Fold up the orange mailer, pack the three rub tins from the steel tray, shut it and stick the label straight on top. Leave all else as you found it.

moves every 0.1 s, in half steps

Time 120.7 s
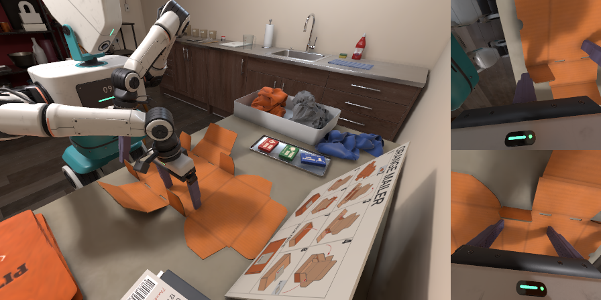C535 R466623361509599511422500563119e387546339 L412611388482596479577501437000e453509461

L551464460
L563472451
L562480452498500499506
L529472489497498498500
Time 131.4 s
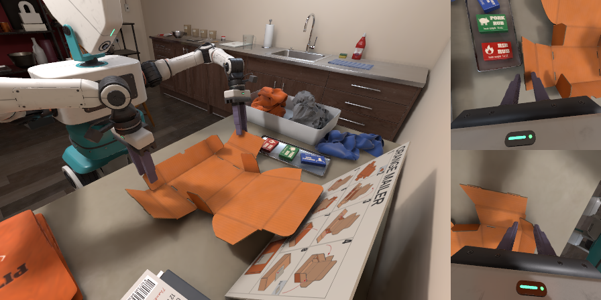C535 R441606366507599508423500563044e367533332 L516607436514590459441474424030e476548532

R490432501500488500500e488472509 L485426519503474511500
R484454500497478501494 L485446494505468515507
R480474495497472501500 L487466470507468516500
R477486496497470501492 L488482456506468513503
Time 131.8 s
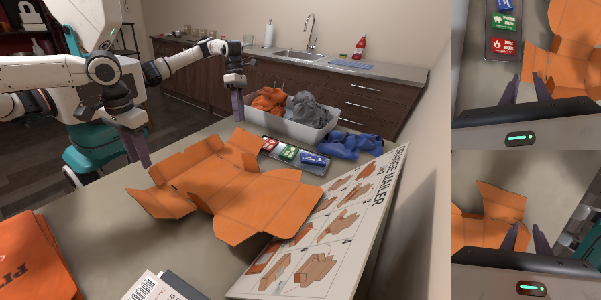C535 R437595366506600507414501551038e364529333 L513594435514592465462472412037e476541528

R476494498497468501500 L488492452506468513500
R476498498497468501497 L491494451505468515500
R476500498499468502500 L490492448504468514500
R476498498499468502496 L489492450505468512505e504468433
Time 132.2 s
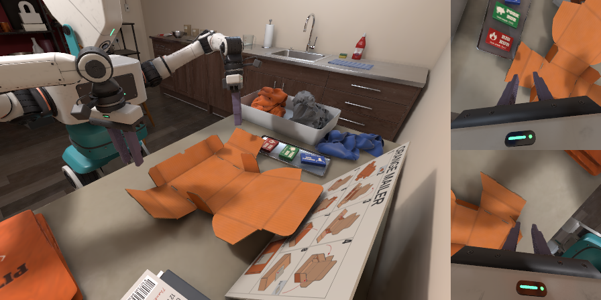C535 R432594365504600507404501528031e361531331 L511592424512595472488473404040e479533514

R474500497497470501500 L488494452506468513500e499470433
R476500498497470501497 L490494453504468514503e499476433
R476498498497468501500 L490500453504466514500e499484437
R476500498497468501496 L489504455505468512500
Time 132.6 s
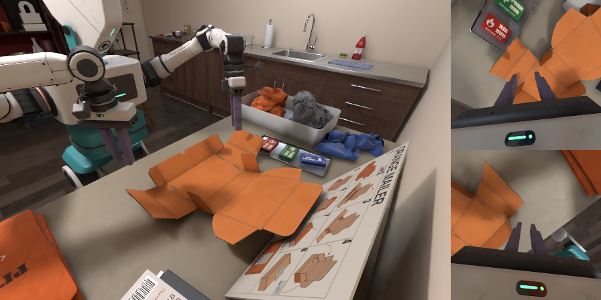C535 R426593365502600505400502504024e357532329 L509591414508597479516478404048e479528499

R476500498497468501500 L487506458505468512500
R474498497497470501497 L488510461504468514505
R474500497499470502500e482502495 L488514461504468514500
R476500498499468502496 L488514461505468512503
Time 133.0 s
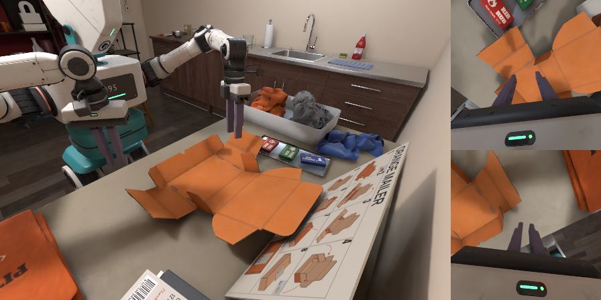C535 R421593364501600504401501483017e354533328 L506593406503599484538484409053e479528486

R476500498497468501500 L487516463505468512500
R476500498497470501497 L487520463505468515500
R476498498497470501500 L487532463505468515500
R476498498497468501500 L488550465505470512503
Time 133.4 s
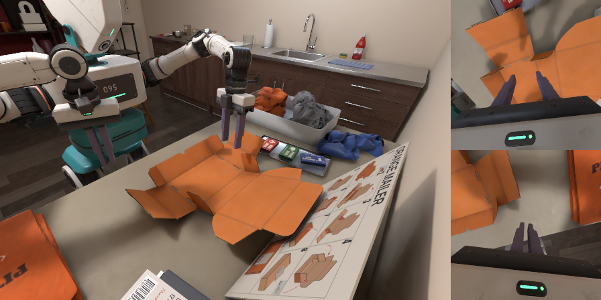C535 R415593364500600502410501457010e350535326 L503598396495599489564495423056e478531473

R477500496497468501500 L492574477502478508500
R477500496499468502497 L496590486501486505500
R476498498499470502500 L499588493501490503500e509532489
R476498498497470501495e480500498 L499574495500494500500
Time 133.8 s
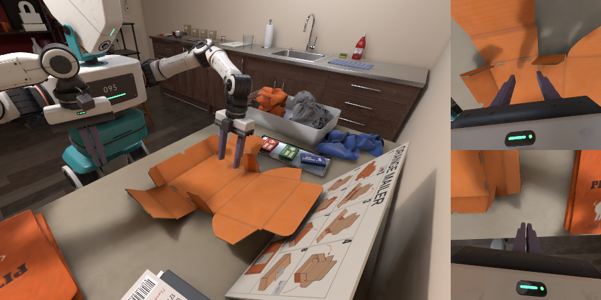C535 R410593363499600500423499436004e347537325 L502616392491599490574500432059e480539468

R476498498497468501500 L498552496500496500500
R478500499497470501500 L498534499
R487500499500482500500 L492518502
L479514504499498502500
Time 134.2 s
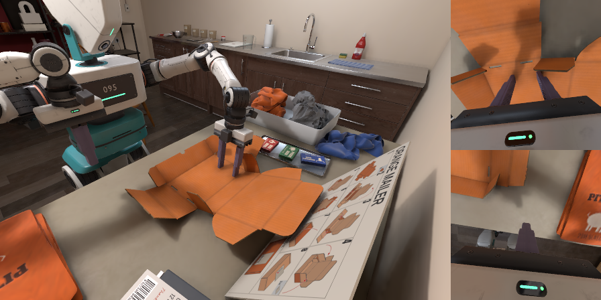C535 R406592363499600499438499422000e343538325 L501623392492599489575499434058e480541467

R501502498499500502500 L461514508
L444514509500498500500
L433514512500496500500
L428514514499496502500
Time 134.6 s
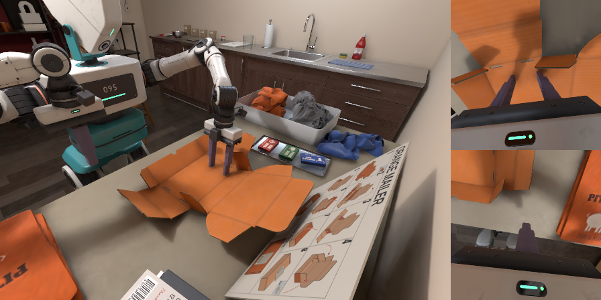C535 R406593363499600498438498422000e343538325 L493623393492599489576499435058e480537471

L429514515
L437516514501496503500
L452516512e494486506
L466514508e495490504
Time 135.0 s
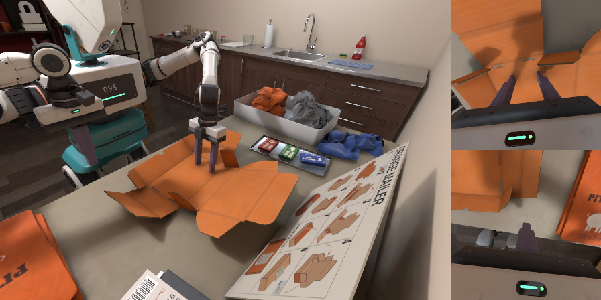C535 R405593362499600498438498422000e343538325 L479623395492599489578499437058e479532474

L478514506e499498502
hold
hold
hold
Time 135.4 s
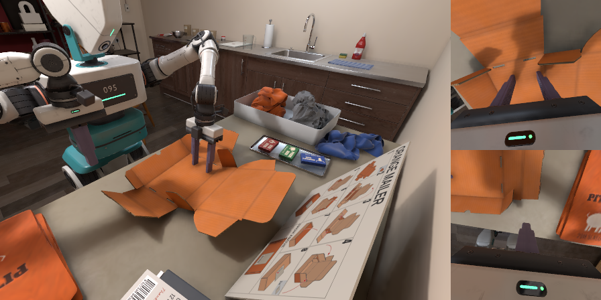C535 R406593362499600498438498422000e343538325 L477623396492599489578500437058e478531474

R537522496507498495500 L485514505499502502500
R567546495512496491500 L476514509499506502500
R557572500511496493500e521528491 L474514508499508502500
R539580513509498492500 L473514510502508501500
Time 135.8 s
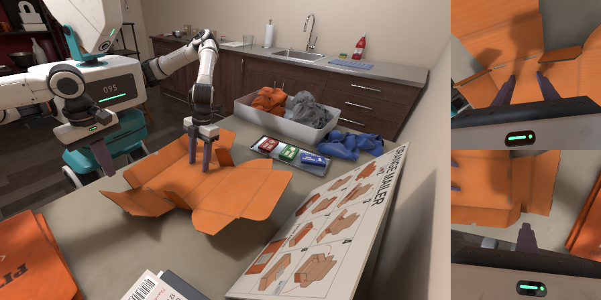C535 R416604362503600506439507421000e348542323 L474623397491599489575499434058e478531475

R540552539509498492500 L482514508
R549518563510500490500
R549502567514500487500 L495514504
R542504560521500484500 L495514504499500502500
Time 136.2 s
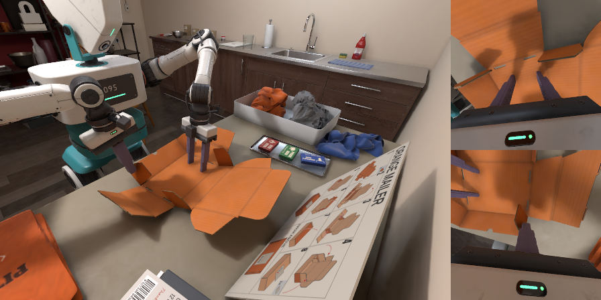C535 R426609375511598515441519422000e355545324 L473623397491599490574500433058e478530475

R534512558522500482500
R525522560522500482500e497522494
R512532555520500486500
R500538544516500488500
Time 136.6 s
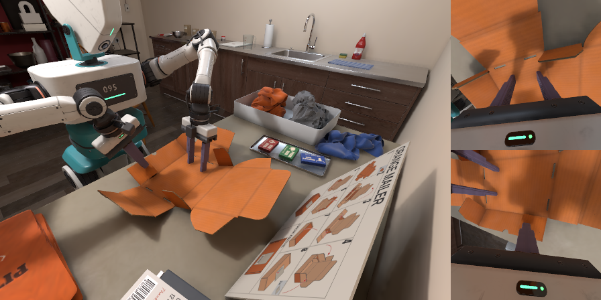C535 R430614387522593529444537426000e356550322 L473623397491599489574500433058e478530475

R493540533511500493500
R491536525
R495524513
R498506503499500502500
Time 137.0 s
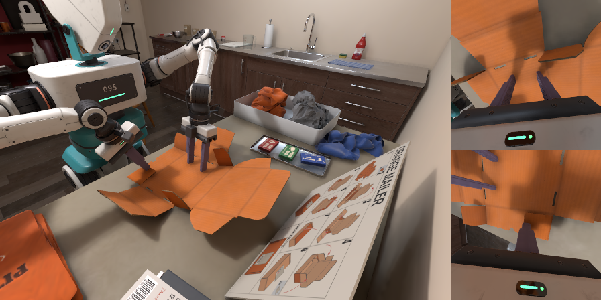C535 R429620391525591532445541427000e355555321 L472623397491599490574500433059e478530475

R497466489495500504500
R498430478492500507500
R503414474489500507500e510446515
R509416473488500509500e517444519
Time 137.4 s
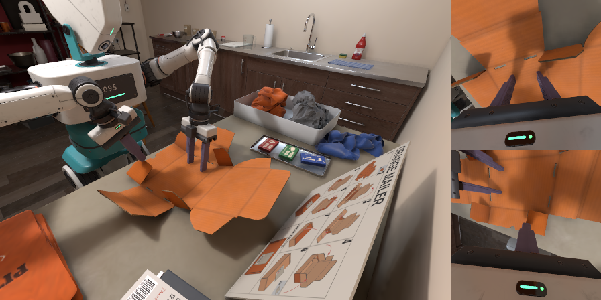C535 R429605387520594526443533425000e356547323 L472623397491599489574500433059e478530475

R519430458490500510500
R528450438491500508500
R534472425492500507500
R536486417493500505500
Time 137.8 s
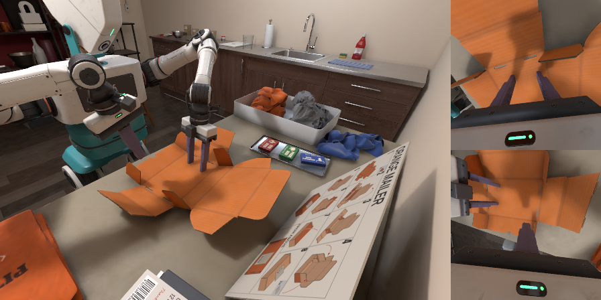C535 R435595373515597519441524423000e359542326 L472623397491599489574500433059e478530475

R538494413493500505500
R540494414493500505500e519498506
R540494414494500503500e523496508
R540500414494500503500e526498510
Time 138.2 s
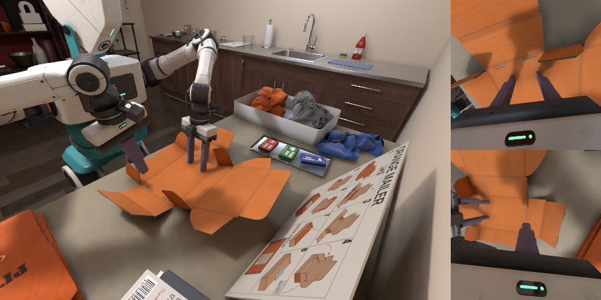C535 R444593354511598515441519422000e364542327 L472623397491599489574500433059e478530475

R540522426493500505500
R540546442491500504500
R537568463492502502500
R533578487
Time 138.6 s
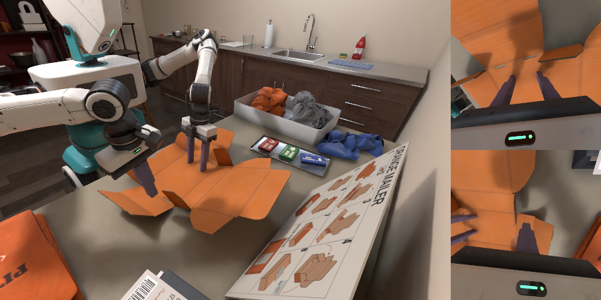C535 R452605343508599511440513421000e371545329 L472623397491599490574500433059e478531475

R536554518503500495500
R543520545513500489500
R544504553518500485500
R544508548519500483500
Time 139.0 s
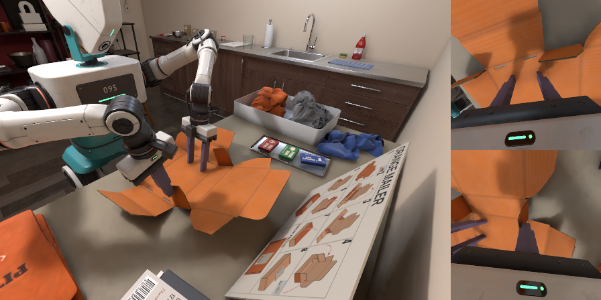C535 R460609352516597521442526423000e375551330 L472623397491599489574500433059e478531475

R544518544518500485500
R542530535516500488500e511524501
R536538525512500491500
R529538514508500493500
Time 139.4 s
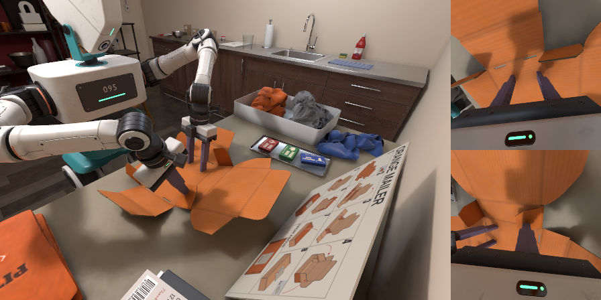C535 R469616359523592531444539426000e378556330 L472623397491599489574500433059e478530475

R518530505505500496500
hold
R496472495496500502500
R487436490492500507500
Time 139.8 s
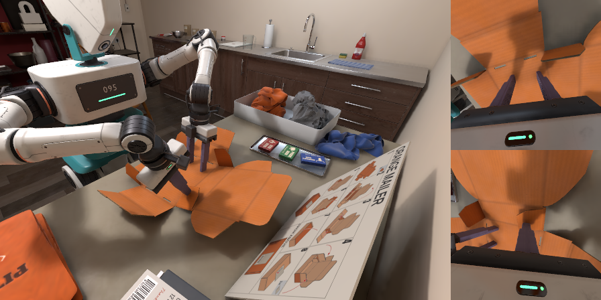C535 R469614359523592530444538426000e379558330 L472623397491599490574500433059e478530475

R488426493491500508500
R490434497491500508500
R493440501491500508500
R495444501492500507500
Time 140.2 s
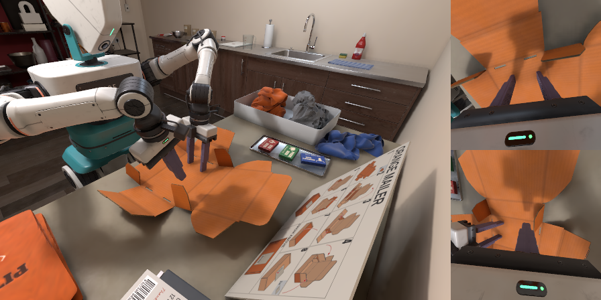C535 R467601359518595524443530424000e381548333 L472623397491599489574500433059e478530475

R497466501495500504500
R500490500
hold
hold
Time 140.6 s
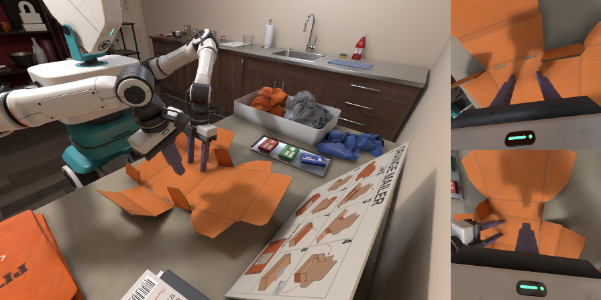C535 R467596359517596522442528423000e382545335 L472623397491599490574500433059e478530475

hold
hold
R502504501500516504500 L496502502
R502506504501530510500 L496488502
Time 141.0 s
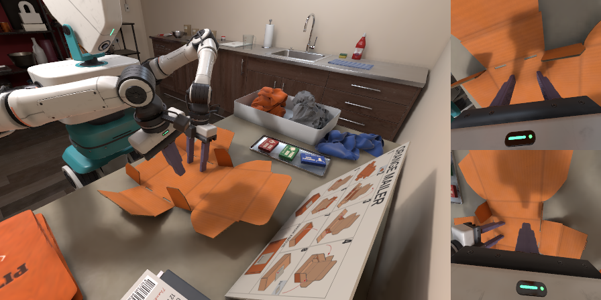C535 R467597359516596521438527426000e383545335 L472623398491599490574500433059e478530475

R504506505502534513500 L496468500497500501500
R502506504502536513500e511488513 L494454499496498500500
R502506504501536510500 L489448499494496499500
R502504504501534510500 L482446499491496500500
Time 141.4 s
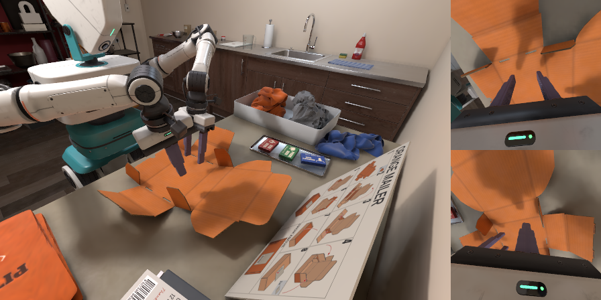C535 R468598360513597518416520449000e385543338 L470612397491599486576497435059e477527479

R502506504502534513500 L464462495489494499500e484468523
R501508505502534513500 L446482494488492498500
R501508505501534510500 L437492494487492499500
R501510505501534510500 L436492491484492500500
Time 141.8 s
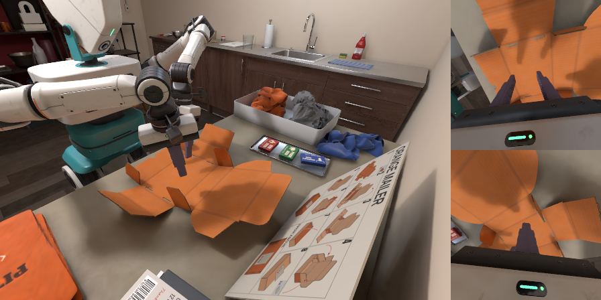C535 R468599361509598517404513474000e388542341 L458608396494597475579490440059e473520483

R501512505500534512500 L436494491485492498500
R500514504500536512500 L437496494487492499500
R498516503503536511500 L436498496487492499500
R497518505503534511500 L436500498487494499500e462462494
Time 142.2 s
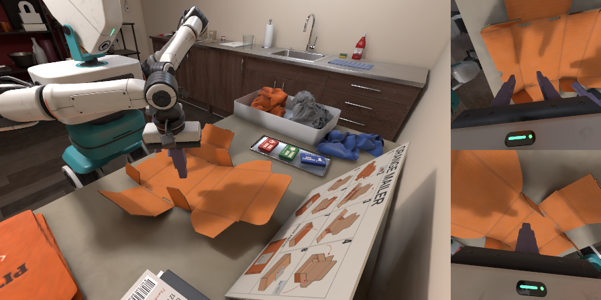C535 R468603362504599516400504501000e391543343 L444607395497594465583482447059e468513484

R495522504501534510500 L436502498488494500500
R494524506501534510500 L437504501488492500497
R494526506502534513500 L437508501488494500500
R494528506502534513500 L442510501488494500500e435460477
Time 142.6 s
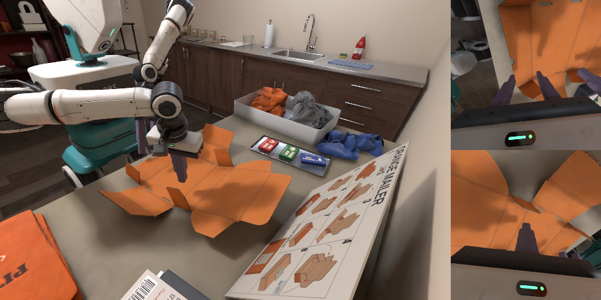C535 R467608363499599517404495527000e392544344 L430608395500590456585477453059e456504480

R493534505501534510500 L457522499488494500500e439470470
R493542505501534510500 L473534494489494499500e451484461
R496554502502528508500e504516498 L488536493491494500500e482502460
R499558502501520505500 L497534494493496501500e519520467
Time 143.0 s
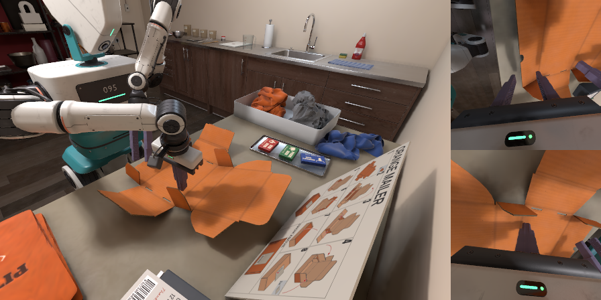C535 R466618364496598519413488549000e393548344 L425615394503587450587473458056e445500472

R497548501500512504500 L505528491495498501500
R497532501 L510522490
R500514500500502500500 L508512493498498499500
R500514500
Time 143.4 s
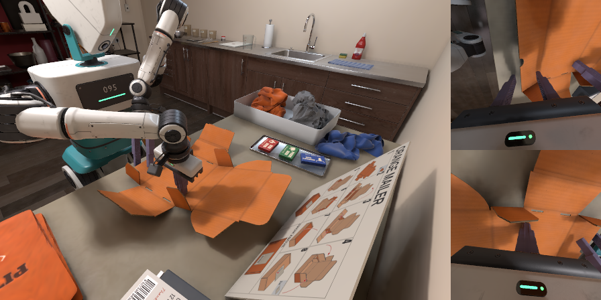C535 R465623364496598519416487552000e394550343 L426619392503586448587472460056e452505468

L503502499
hold
hold
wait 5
L515500490
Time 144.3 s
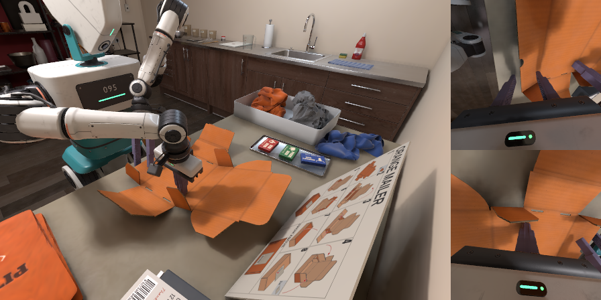C535 R465623364496598519416487553000e394550343 L426619392504585448587472460056e452505468

L525498484502502501500
L524486486504504505500e489488515
L520472486504504509492e505492528
L521466480506506513500e555526536
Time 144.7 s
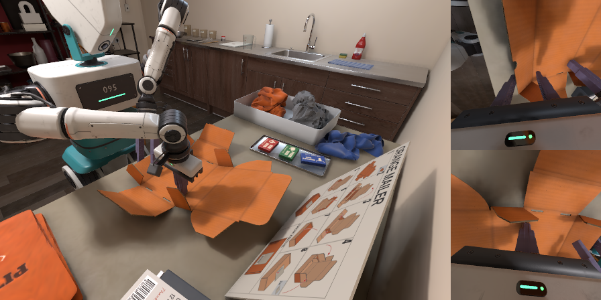C535 R465623364496598518416487553000e394550343 L431616390499587450587476457056e452504471

L524470479510508515482e597564537
L528478479510510515500
L531484478510508515460
L521494484508506514462
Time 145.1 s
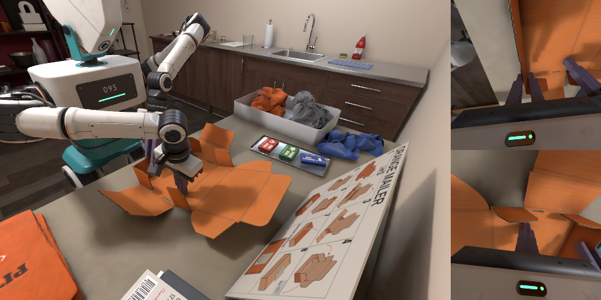C535 R465623364496598518416487553000e394550343 L436610385484589458586491449007e470518477

L508502493507506511500
hold
L503504499501500503500
L503508499
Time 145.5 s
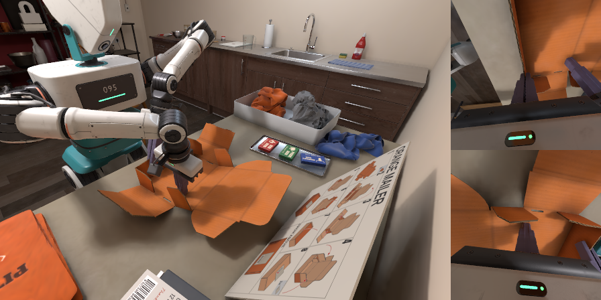C535 R466623364496598518416487553000e394550343 L436611385480590461584496446002e474523477

R497508501500498500520 L503514499
R498474499498500499500 L503512499
R499436497497500498540
R504414484494500494500
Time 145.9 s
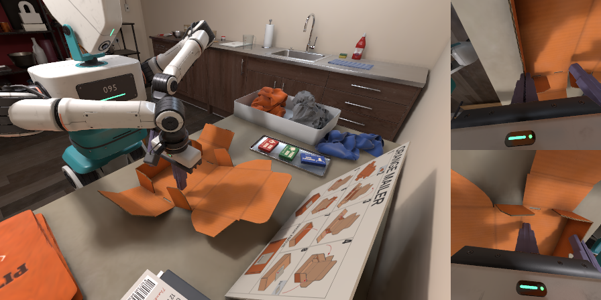C535 R465616364498599517416489553000e393546343 L436612385480590461584496446002e474524476

R506418469492502493540
R508430449494502494540
R505448438494500494540
R494494446494500494529
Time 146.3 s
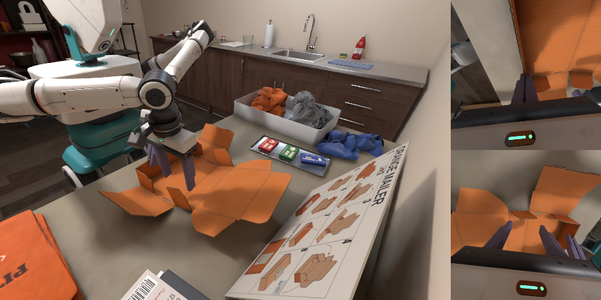C535 R466600353504599511416497554084e390540343 L436612385480590461584496446002e474524476

R484536463494502494500
R489536480
R499512495498500499500
hold
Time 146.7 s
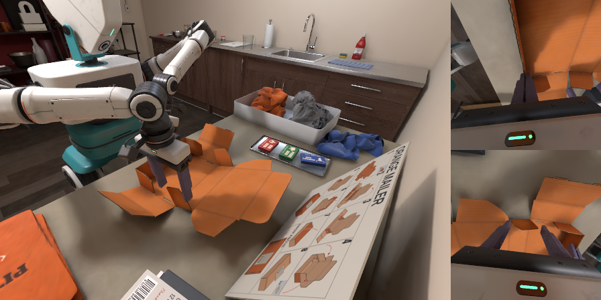C535 R464605349506599509416500555084e386541339 L436612385480590461584496446002e474524476

hold
hold
R503514499500498500500
R503526502500498500496
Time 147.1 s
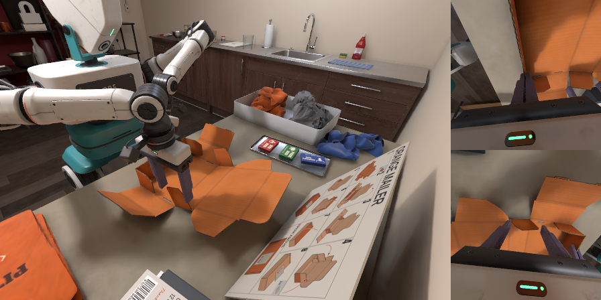C535 R465607349506599508416500554084e386542339 L436612385480590461584496446002e474524476

R494520506500498500500
R484502512500500500488e483488493
R475486516
R468484521
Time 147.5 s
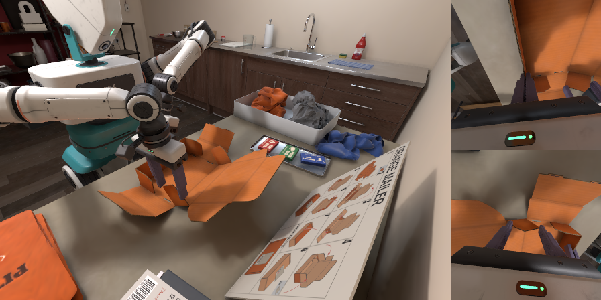C535 R462607351506599508416501554072e383540337 L436612385480590461584496446002e474524476

R476490514
hold
hold
hold
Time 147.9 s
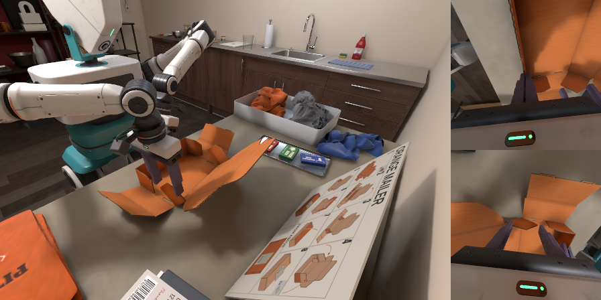C535 R459606353506599508416501554072e380539336 L436612385480590461584496446002e474524476

R488500509
R475498516
R469500519
R471504518
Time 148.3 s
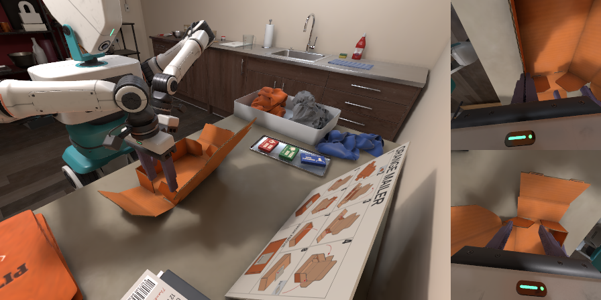C535 R454605356507599508416501554072e377537335 L436612385480590461584496446002e474524476

R471506518
R471508518
R472510516
R476512514
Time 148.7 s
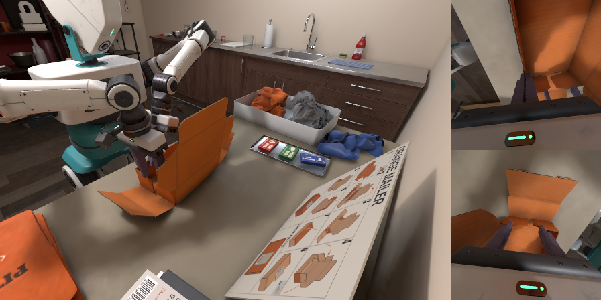C535 R448606360507599508416501554072e372537333 L436612385480590461584496446002e474524476

R484514512
R491516508
R492516507
hold
hold
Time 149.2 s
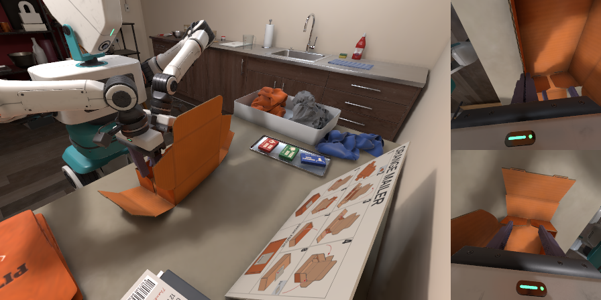C535 R447606361507599508416502554071e371537332 L436612385480590461584496446002e474523476

R493516505502498504493 L504504498500496500532
L505492499
L514458512501502498500
L525422528499508495500
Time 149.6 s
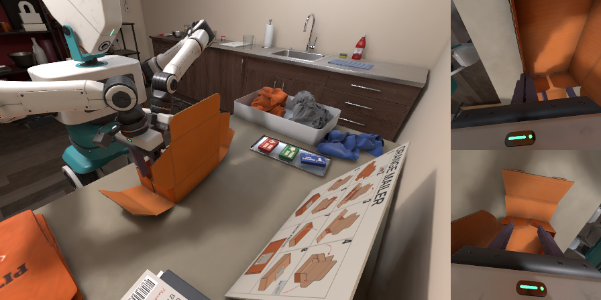C535 R446606361506599509416500553064e371537332 L437609386480590462584496446009e474523478

R498516499 L536416541497516489500
L547444547500522484503e502492561
R498516499499500502500 L554468542500526479500
L557486542500530479500
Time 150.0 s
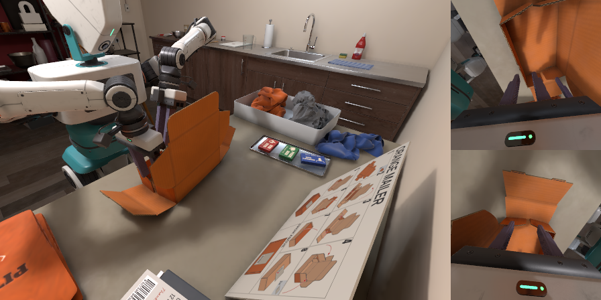C535 R446606361506599509416501553064e371537332 L447595395485592463573485433034e475521492

L558494540500530479500
L559496538500530479500
L559496538502530480500
L561494539502528480500e502510538
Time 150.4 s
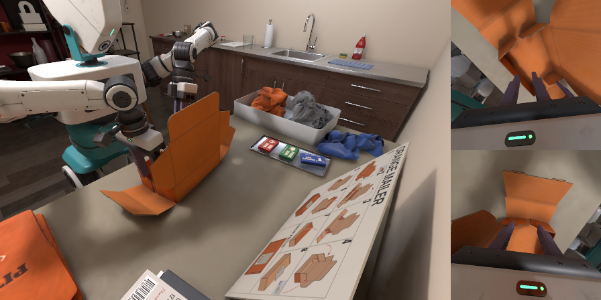C535 R446606361506599509416501554064e371537332 L458593403490593465555476420033e478526501

L559494538500528479500
L559494538500530479500
L559496538500530479500
L559496538501528478500
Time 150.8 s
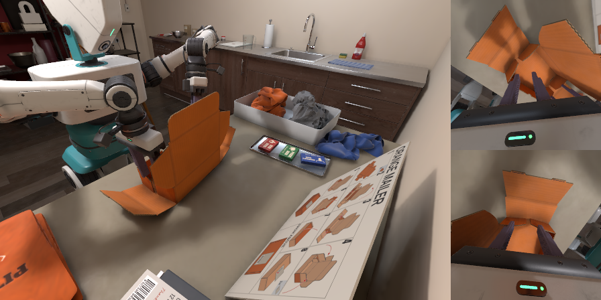C535 R446606361506599509416501553064e371537332 L473592413498594466528468409033e478530511

L557494537501528478500
L557494537500530479497e497518537
L560496541500530479500e495520541
L562498545500528479500e494522543
